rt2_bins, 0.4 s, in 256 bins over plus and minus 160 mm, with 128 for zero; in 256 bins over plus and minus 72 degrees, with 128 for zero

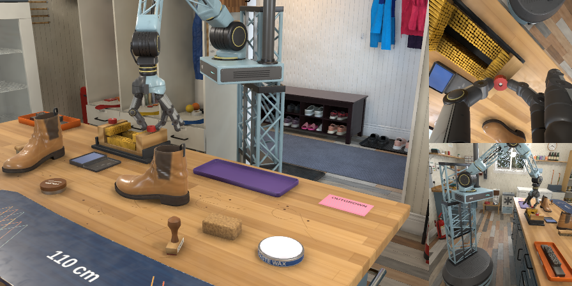R 495 523 121, -1 0 -100, -97 25 0, 25, tips 0 -25 175, 30 104 173, 0 23 178, -30 95 176. Base. Camera 648 2029 530, -23 -92 -31, -97 25 -1

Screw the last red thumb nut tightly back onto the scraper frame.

0 127 128 127 128 128 51 238 128 128 128 128 128 128 128 128 128 128 128 128 128 128 128
